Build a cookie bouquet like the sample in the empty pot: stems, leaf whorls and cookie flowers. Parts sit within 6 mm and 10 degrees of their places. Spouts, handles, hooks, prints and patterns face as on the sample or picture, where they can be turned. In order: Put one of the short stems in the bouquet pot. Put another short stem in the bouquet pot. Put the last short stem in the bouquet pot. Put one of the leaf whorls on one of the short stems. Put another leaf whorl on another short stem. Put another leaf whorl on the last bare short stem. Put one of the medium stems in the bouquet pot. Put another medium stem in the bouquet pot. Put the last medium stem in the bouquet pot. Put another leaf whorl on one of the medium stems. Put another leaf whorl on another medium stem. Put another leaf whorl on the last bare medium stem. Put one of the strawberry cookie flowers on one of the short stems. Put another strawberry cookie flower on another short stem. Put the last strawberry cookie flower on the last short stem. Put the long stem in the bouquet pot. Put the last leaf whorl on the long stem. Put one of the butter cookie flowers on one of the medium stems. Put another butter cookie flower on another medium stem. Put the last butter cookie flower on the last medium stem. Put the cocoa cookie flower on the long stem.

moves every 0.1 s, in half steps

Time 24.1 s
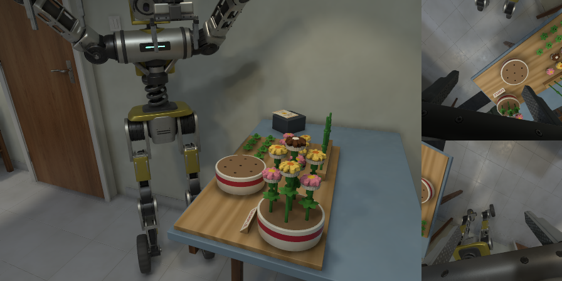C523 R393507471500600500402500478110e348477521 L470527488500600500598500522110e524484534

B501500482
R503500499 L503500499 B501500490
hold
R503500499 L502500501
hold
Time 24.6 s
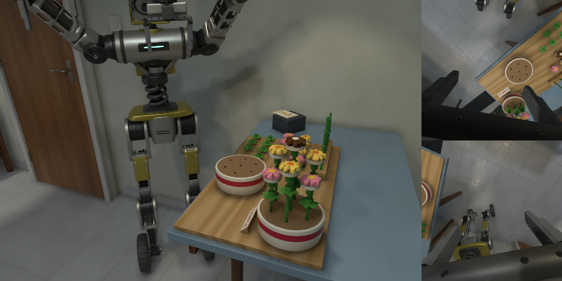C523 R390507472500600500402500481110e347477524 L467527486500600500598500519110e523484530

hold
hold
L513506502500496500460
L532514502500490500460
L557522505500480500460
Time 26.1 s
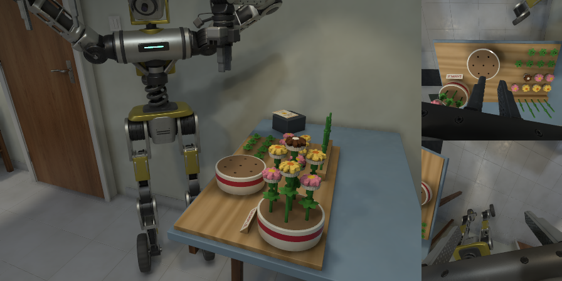C523 R390507472500600500402500481110e347477524 L509545490500600500558500581022e550494548

L553524504500464500500
L553524504500464500500
L552524506500464500500e519512525
L550524505500464500500
L548522504498462499500
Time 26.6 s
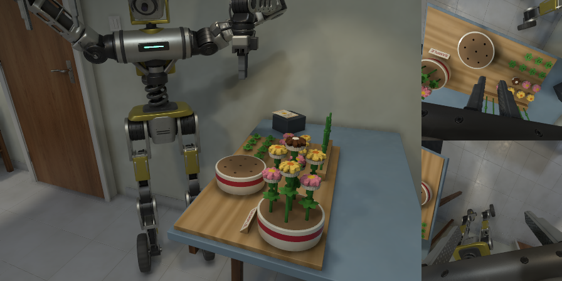C523 R390507472500600500402500481110e347477524 L523552491500600500526500597022e556499555

L550524505501462498500
L550524505501464498500
L548524504500464500500
L547522505500464500500e517528518
L547522505500462500500
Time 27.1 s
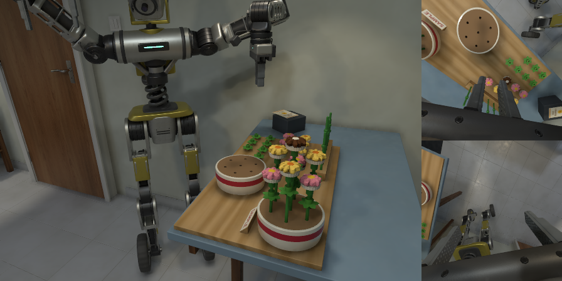C523 R389507472500600500402500481110e347477524 L537558493500600500490500600022e561505560

L548524504500462500500
L548524504500464500500
L548524504500464500500e513528513
L548524504500464500500
L550526505501464498500
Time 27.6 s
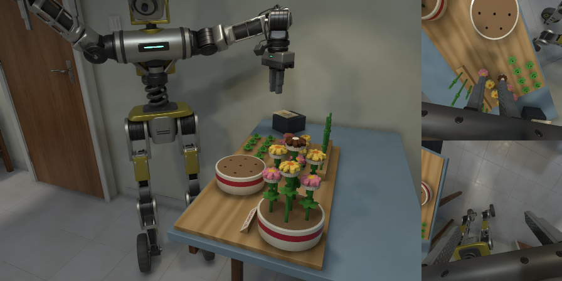C523 R390507472500600500402500481110e347477524 L550565494499600500456500590022e564511564

L548526504499462497500
L547526505498462499500
L550528505500464500500
L553530504500464500500e506522509
L551530503500464500500e506522506
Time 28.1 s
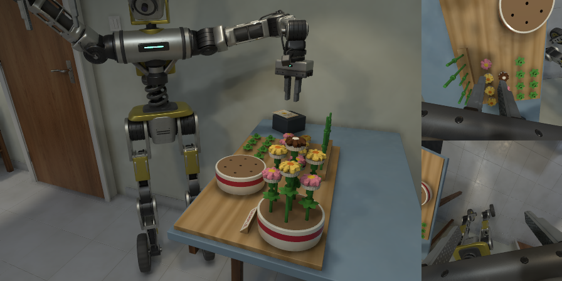C523 R390507472500600500402500481110e347477524 L564573495500600500427500568022e566516567

L552530506500462500500
L554530505500462500500
L554534505498464499500
L555538504499464497500
L559540506501464498500
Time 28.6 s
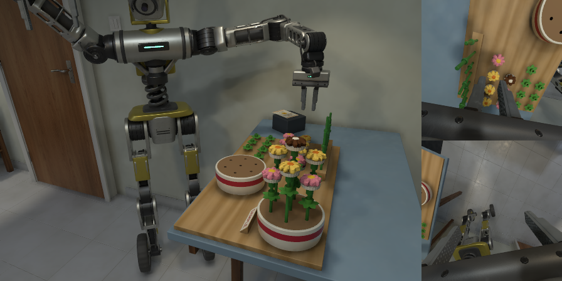C523 R390507472500600500402500481110e347477524 L580583496500600500407500538022e566520567

L562544505500464500500
L562550505500464500500
L560558504500464500500
L555562504498468499500
L537552503498478499500
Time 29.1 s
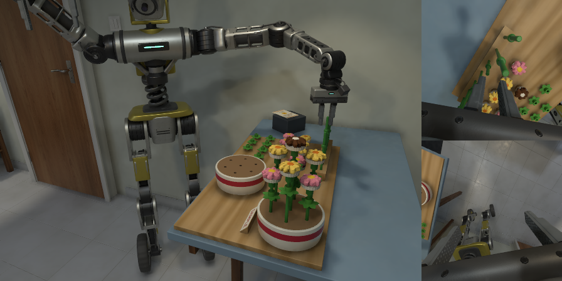C523 R390507472500600500402500481110e347477524 L596598498500600500400500506022e566525562

L518536502498486499500
L504518501
L500506500
hold
hold
L498508499
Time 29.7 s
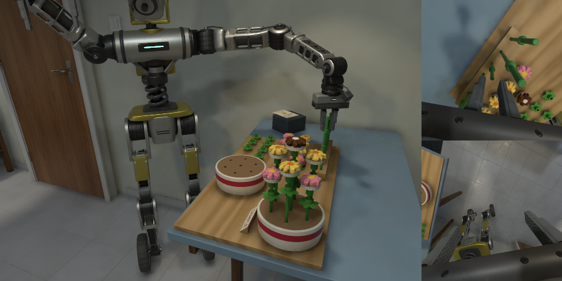C523 R390507472500600500402500481110e347477524 L597602498500600500400500502022e565527560

L499520497
L499534497
L500544500
L502538501
L500524500
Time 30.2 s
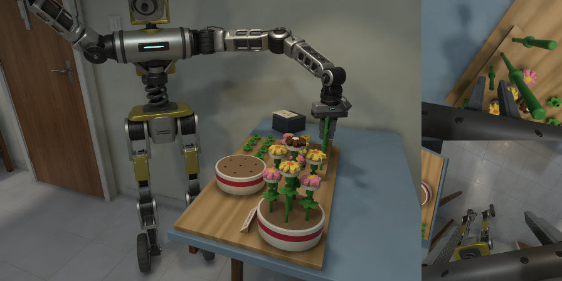C523 R390507472500600500402500481110e347477524 L597610498500600500400500502022e565530558

L500512500
hold
hold
hold
L500498500500500500484
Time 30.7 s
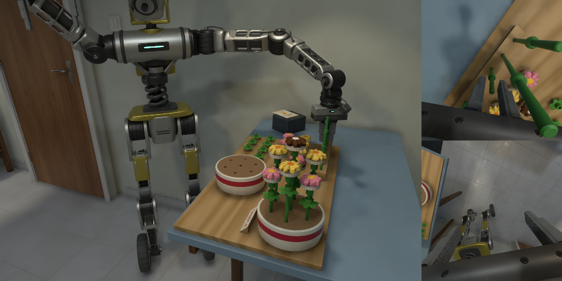C523 R390507472500600500402500481110e347477524 L597612498500600500400500502017e565531557

hold
L500500500
hold
L500492500500500500497
L500478500
L500464500
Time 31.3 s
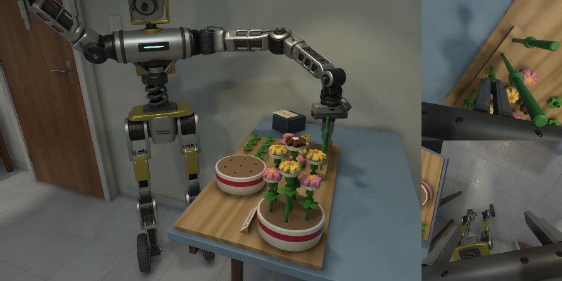C523 R390507472500600500402500481110e347477524 L597610498500600499400500502006e565530558

L500450500
L496432499
L488412497
L470408492
L447416486
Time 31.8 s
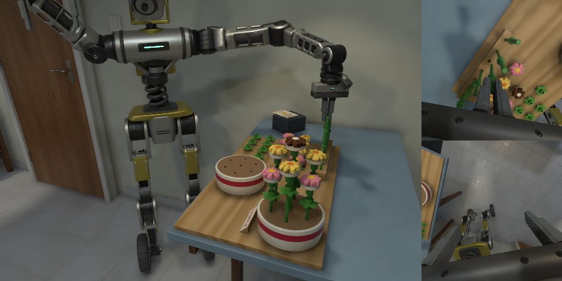C523 R390507472500600500402500481110e347477524 L593590497500600499400500502006e566524563

L425432479
L411450474
L402466473e495478487
L398478472502500501500
L396486471
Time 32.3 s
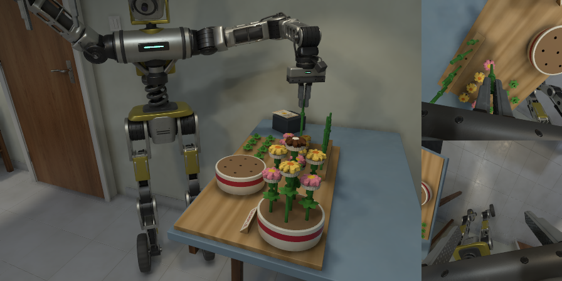C523 R390507472500600500402500481110e347477524 L569576490501600500400501502006e565518562

L396494471
L396500471
L396504471
L396508471e476482453
L396512471e471482447
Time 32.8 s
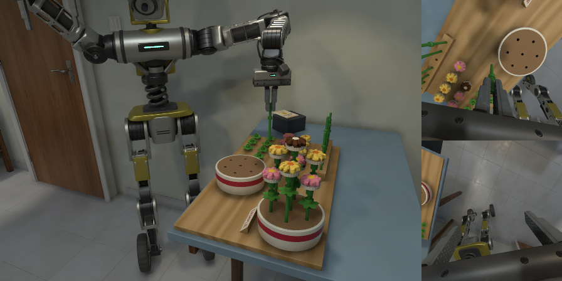C523 R390507472500600500402500481110e347477524 L540577482500600500400500502006e560514551

L396516471e467490442
L396520471e462494438
L401522472
L407526474
L425526479
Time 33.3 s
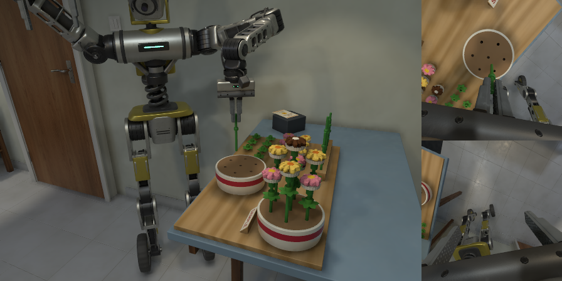C523 R390507472500600500402500481110e347477524 L512582474500600500400500502006e549513534

L451522486
L476514493
L492506497
hold
hold
hold
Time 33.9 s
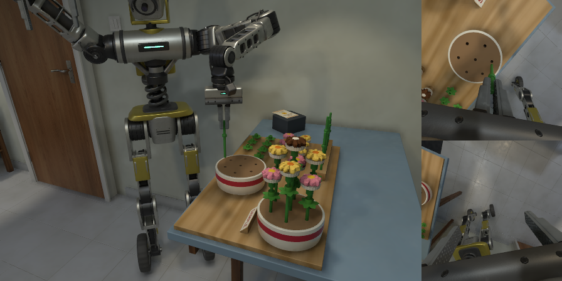C523 R390507472500600500402500481110e347477524 L505586472500600500400500502006e545514530

L500510500
L500522500
L500532500
L500534500
L500528500
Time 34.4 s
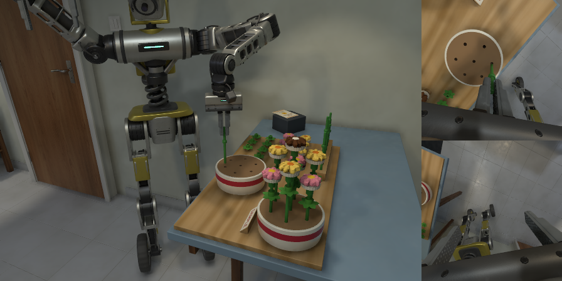C523 R390507472500600500402500481110e347477524 L505592472500600500400500502006e545517529

L500520500
L498516499
L500518500
L500528500
L500536500
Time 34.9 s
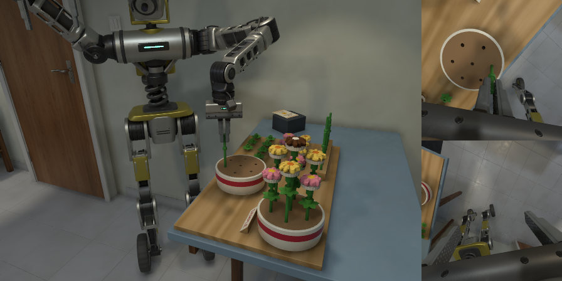C523 R390507472500600500402500481110e347477524 L505598472500600500400500502006e545520527

L500532500e494506494
L500524500e494504494
L500512500
hold
hold
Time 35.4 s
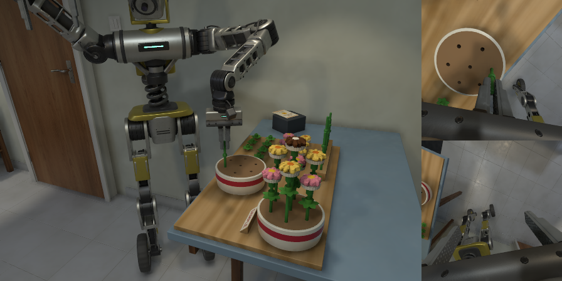C523 R390507472500600500402500481110e347477524 L505603472500600500400500502006e544521526

hold
L500500500
hold
hold
hold
L500500500500500500515
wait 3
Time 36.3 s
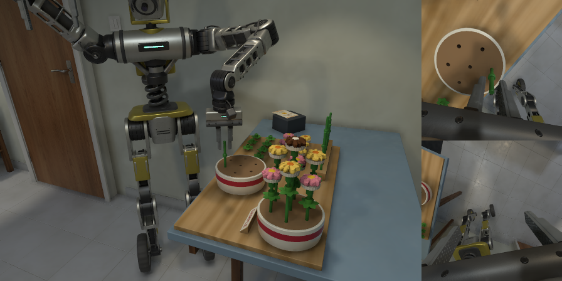C523 R390507472500600500402500481110e347477524 L505603472500600500400500502021e544521526

L500496500
L500484500
L500466500
L502444501
L513438506
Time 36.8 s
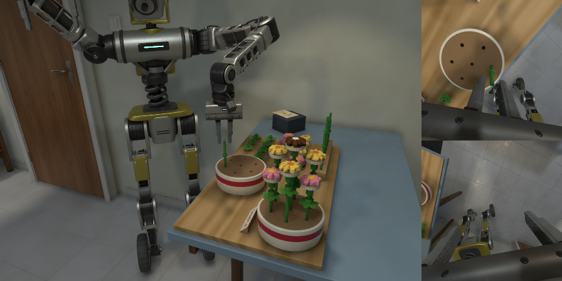C523 R390507472500600500402500481110e347477524 L505596472500600500400500502021e545518528

L541454518500498500500
L569474530
L586484536500498500500
L593488541
L594490544500498500500e542502570
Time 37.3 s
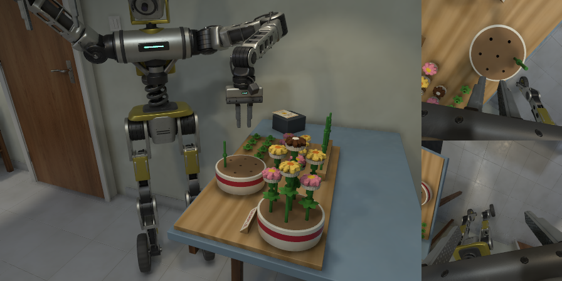C523 R390507472500600500402500481110e347477524 L524588480500600499400500501021e556516543

L594494544501496498500e537504571
L595494542e532510567
L596496540500498500500e527514567
L595498542500496500500
L595500542
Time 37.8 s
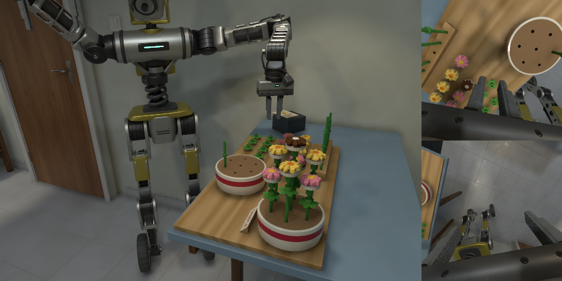C523 R390507472500600500402500481110e347477524 L550586492500600499400500498021e565519562

L595502542501496498500
L595504542
L595506542500496500500
L595508542
L595512542500496500500
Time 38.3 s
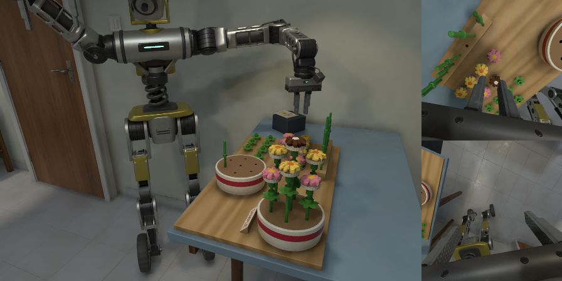C523 R390507472500600500402500481110e347477524 L577587504500600499400500494021e568525576

L593516541
L591522540501498498500
L588530538501498498500
L579542534
L560546526500498500500
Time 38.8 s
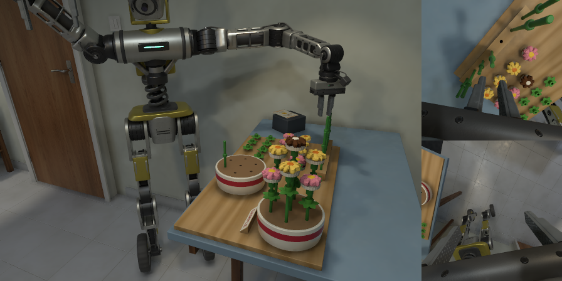C523 R390507472500600500402500481110e347477524 L601595515500600500400500492021e568528578

L532540514
L511528505
L503512502
L500502500
hold
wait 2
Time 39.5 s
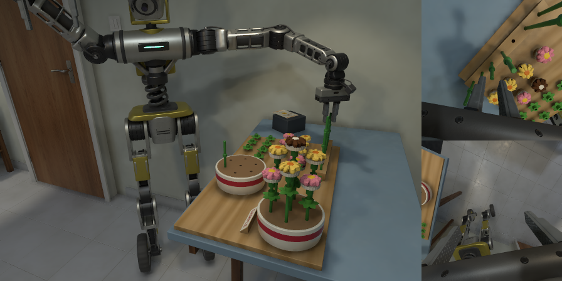C523 R390507472500600500402500481110e347477524 L606601517500600500400500491021e568529576

L500510500
L501522498
L501536498
L500544500
L500536500
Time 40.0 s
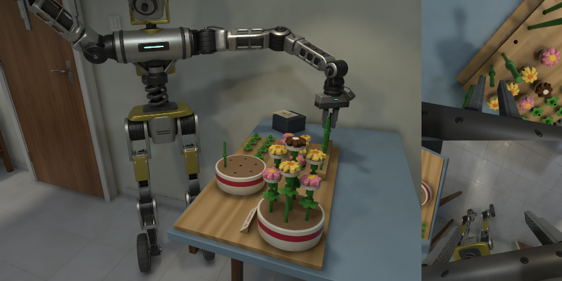C523 R390507472500600500402500481110e347477524 L606609517500600500400500491021e568530574

L500524500
L500512500
hold
hold
L500500500500500500485
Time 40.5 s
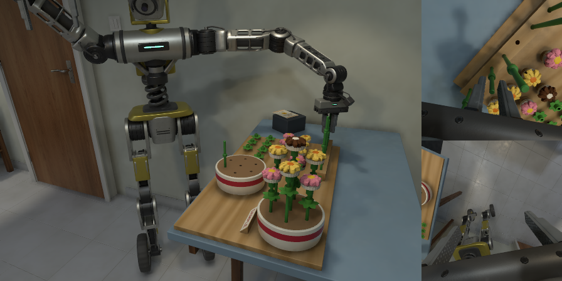C523 R390507472500600500402500481110e347477524 L606612517500600500400500491021e568531573

hold
hold
hold
L500498500500500500497
L500486500500500500504
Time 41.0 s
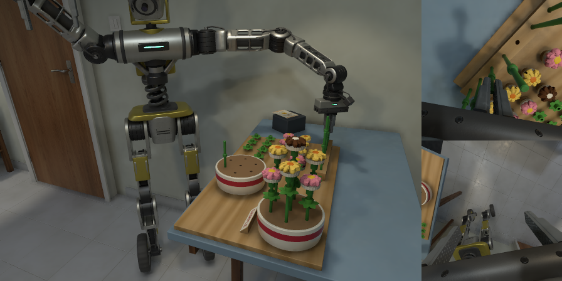C523 R390507472500600500402500481110e347477524 L606612517500600500400500492007e568531573

L500470500
L500448500
L500426500
L500408500
L498400499
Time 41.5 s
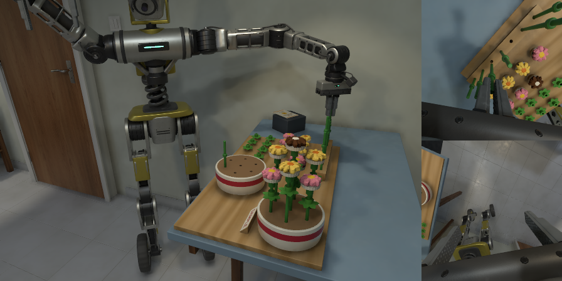C523 R390507472500600500402500481110e347477524 L606592517500600500400500491007e568528578

L497396498e497478508
L492398494e499476497
L475404483e498478492
L459412472e496478488
L440430460e496476481
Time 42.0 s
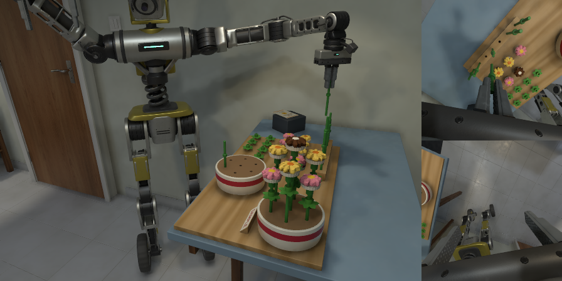C523 R390507472500600500402500481110e347477524 L599566512500600500400500491007e568522577

L427452451
L419474445
L414490442500500500500
L412502441
L414510442
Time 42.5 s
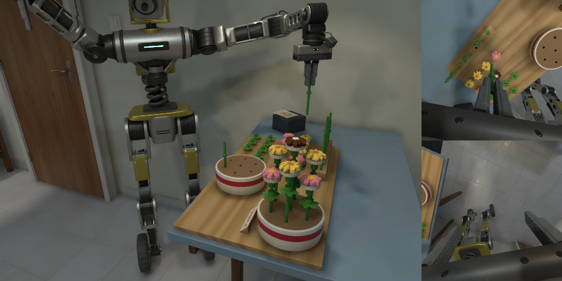C523 R390507472500600500402500481110e347477524 L575561497501600500400501491007e566518569

L414518442
L414524442e485486451
L417528444e481486446
L418530442e478490444
L419536445
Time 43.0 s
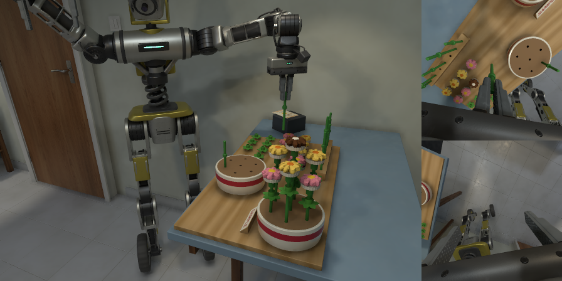C523 R390507472500600500402500481110e347477524 L552569481500600500400500491007e561514554

L420540446
L420542446
L420544446
L425546450
L435544456
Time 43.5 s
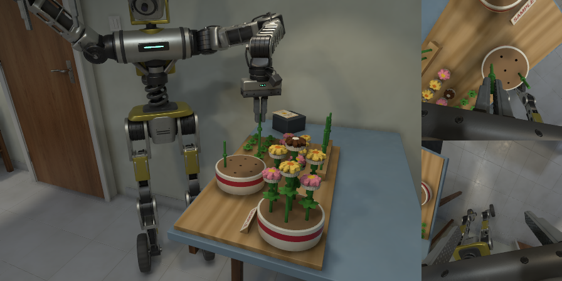C523 R390507472500600500402500481110e347477524 L530581466500600500400500491007e552517536

L455536470
L475526483
L490512493
hold
hold
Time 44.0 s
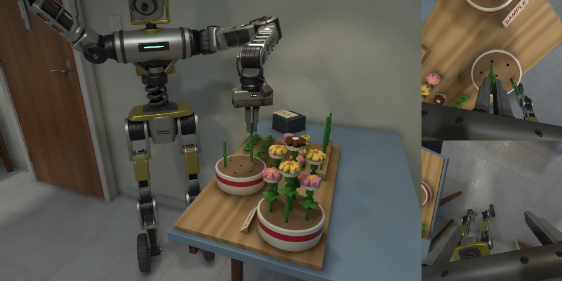C523 R390507472500600500402500481110e347477524 L525586463500600500400500491007e548519531

L500510500
L499522497
L499532497
L500534500
L502528501
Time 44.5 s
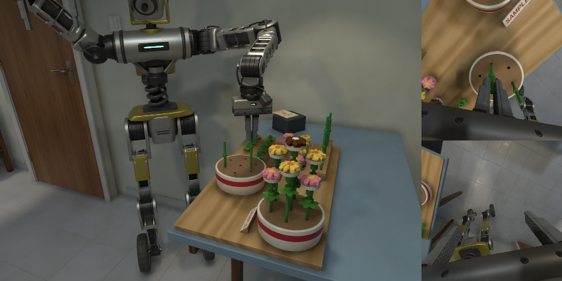C523 R390507472500600500402500481110e347477524 L525593463500600500400500491007e547522530

L502520501
L500518500
L500518500e496500495
L500526500
L498534499
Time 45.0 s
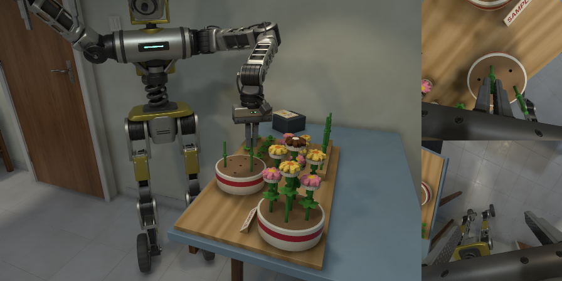C523 R390507472500600500402500481110e347477524 L525599463500600500400500491007e547524529

L500534500
L500526500
L500514500
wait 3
L500500500
hold
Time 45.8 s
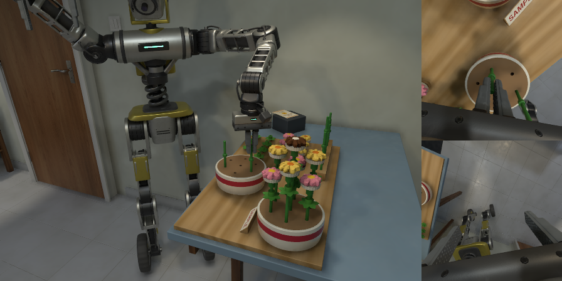C523 R390507472500600500402500481110e347477524 L525603463500600500400500492007e546526528

hold
hold
L500500500500500500515
hold
hold
hold
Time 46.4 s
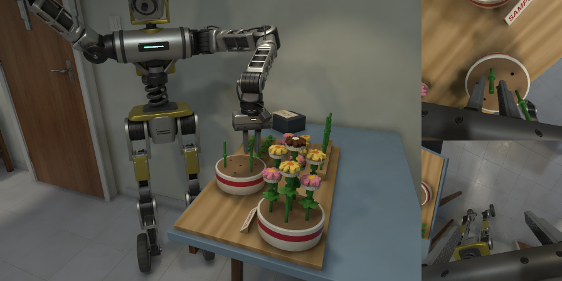C523 R390507472500600500402500481110e347477524 L525603463500600500400500491022e546526528

L500496500
L500482500
L500462500
L503440502
L515434513
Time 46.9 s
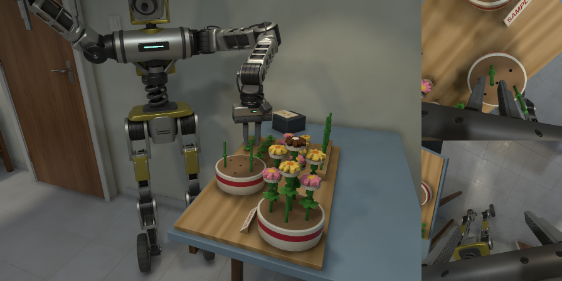C523 R390507472500600500402500481110e347477524 L525595463500600500400500491022e547523529

L541452535
L565470554
L580480564
L582484567
L581486569
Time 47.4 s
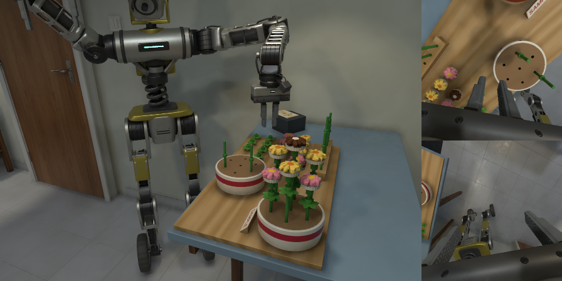C523 R390507472500600500402500481110e347477524 L543586477500600500400500491022e559520547

L584488569
L584490569e528506577
L584494569e522506575
L584496569
L584496569
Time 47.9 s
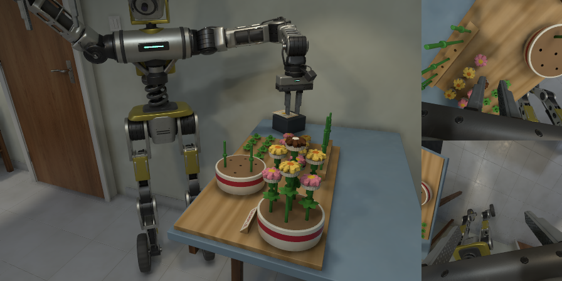C523 R390507472500600500402500481110e347477524 L566584497500600500400500492022e567522569

L584498569
L584502569
L584504569
L584508569
L584512569
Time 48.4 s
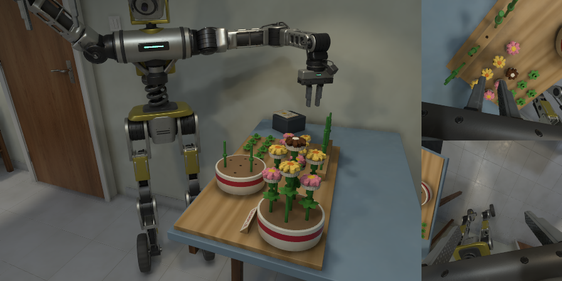C523 R390507472500600500402500481110e347477524 L590584516500600500400500492022e568528585

L582518567
L581528566
L575538560
L565554554
L548558540
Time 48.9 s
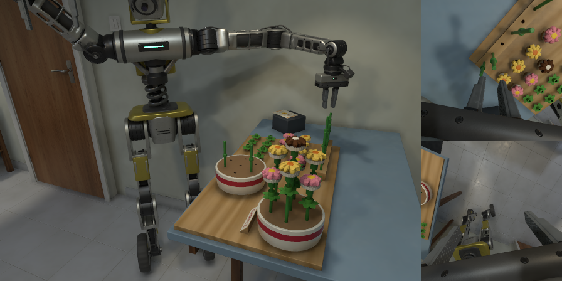C523 R390507472500600500402500481110e347477524 L611594533500600500400500491022e568531590

L526548522
L510532507
L503514499
L498504499
hold
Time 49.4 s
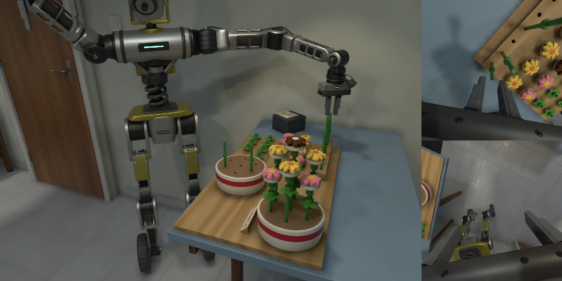C523 R390507472500600500402500481110e347477524 L615601536500600500400500492022e568531589

L500500500
L500502500
L498512499
L498524499
L501538498
